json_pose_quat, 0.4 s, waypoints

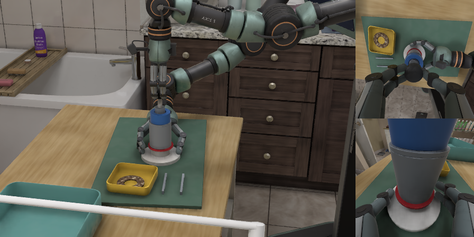R 659 46 34, 33 85 -41, 94 -32 10, 84, tips 0 -51 146, 12 50 146, -12 50 147. L 658 46 205, 0 0 -100, -41 -91 0, 28, tips 0 22 144, 12 -23 146, -12 -22 146. Base. Camera 1071 1344 757, -30 -85 -42, -94 34 0
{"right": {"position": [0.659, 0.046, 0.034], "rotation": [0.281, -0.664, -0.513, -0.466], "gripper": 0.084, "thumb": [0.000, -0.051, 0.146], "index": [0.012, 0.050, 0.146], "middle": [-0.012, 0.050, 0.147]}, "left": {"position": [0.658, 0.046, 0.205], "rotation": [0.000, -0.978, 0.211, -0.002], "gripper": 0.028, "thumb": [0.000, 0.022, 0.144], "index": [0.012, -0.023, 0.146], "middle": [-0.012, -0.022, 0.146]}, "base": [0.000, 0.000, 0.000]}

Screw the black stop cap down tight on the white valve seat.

{"right": {"position": [0.657, 0.046, 0.025], "rotation": [0.276, -0.667, -0.517, -0.460], "gripper": 0.083, "thumb": [0.000, -0.051, 0.145], "index": [0.012, 0.051, 0.147], "middle": [-0.012, 0.048, 0.147]}, "left": {"position": [0.658, 0.048, 0.203], "rotation": [0.000, -0.826, 0.563, -0.002], "gripper": 0.013, "thumb": [0.000, -0.007, 0.130], "index": [0.012, 0.002, 0.137], "middle": [-0.012, 0.001, 0.137]}}
